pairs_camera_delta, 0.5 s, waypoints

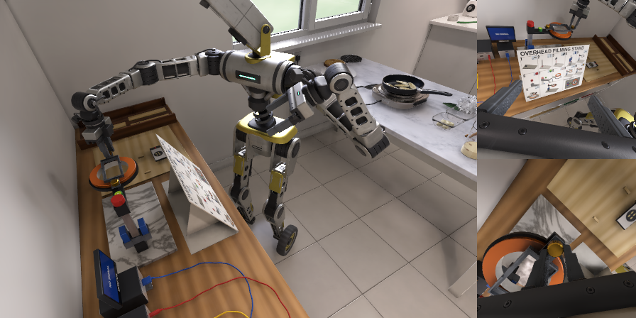R -497 -29 998, 6 77 64, 10 -64 76, 24. L 96 -118 767, -77 43 48, 6 -70 72, 110. Base. Camera 849, -5 -77 -64

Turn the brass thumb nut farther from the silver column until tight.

R: position x=-3 y=+2 z=+2 rotation rx=+3.7 ry=+49.5 rz=+41.2 grip=-24 | L: position x=-1 y=+0 z=+0 rotation rx=+0.0 ry=+0.0 rz=+0.0 | base forward=+0 left=+0 turn_left=+0.0
